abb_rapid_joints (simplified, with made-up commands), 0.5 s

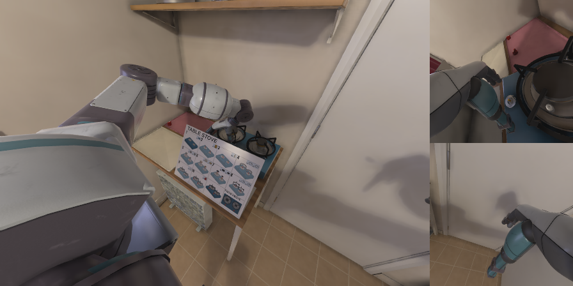R joints 87 64 -81 115 -126 68 -124, 673 -287 245, 0 0 -100, 100 0 0, 119, tips 21 -14 152, 30 130 154, 6 130 154. L joints 98 61 -110 98 74 -105 150, 575 496 123, -10 -4 -99, 40 -92 0, 115, tips 21 11 153, 30 -123 155, 6 -127 155. Torso joints 560. Base. Head 45 42. Camera 99 59 687, 52 53 -67, 71 -71 0
T_ROB_R: MoveAbsJ [86.7,64.1,-81.1,115.0,-125.7,67.8,-123.6], v10, fine, tool0;
T_ROB_R: g_MoveTo 119.0;
T_ROB_R: Set_thumb [21.3,-13.6,151.9];
T_ROB_R: Set_index [30.0,129.6,153.6];
T_ROB_R: Set_middle [5.7,130.3,154.5];
T_ROB_L: MoveAbsJ [98.4,61.0,-109.9,97.9,73.9,-105.3,149.8], v10, fine, tool0;
T_ROB_L: g_MoveTo 115.2;
T_ROB_L: Set_thumb [21.5,10.5,152.8];
T_ROB_L: Set_index [29.7,-123.3,154.6];
T_ROB_L: Set_middle [5.6,-126.8,154.6];
Set_torso [560.4];
Set_base [0.0,0.0,0.0];
Set_head [45.0,42.0];

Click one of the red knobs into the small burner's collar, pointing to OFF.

T_ROB_R: MoveAbsJ [86.8,64.1,-81.0,115.0,-125.7,67.9,-123.6], v10, fine, tool0;
T_ROB_R: Set_index [30.0,129.5,153.6];
T_ROB_R: Set_middle [5.7,130.2,154.5];
T_ROB_L: MoveAbsJ [102.4,68.2,-113.2,103.6,61.3,-97.0,129.3], v100, fine, tool0;
T_ROB_L: g_MoveTo 76.1;
T_ROB_L: Set_thumb [21.6,-10.8,153.1];
T_ROB_L: Set_index [29.7,-103.1,154.7];
T_ROB_L: Set_middle [5.6,-106.3,154.5];
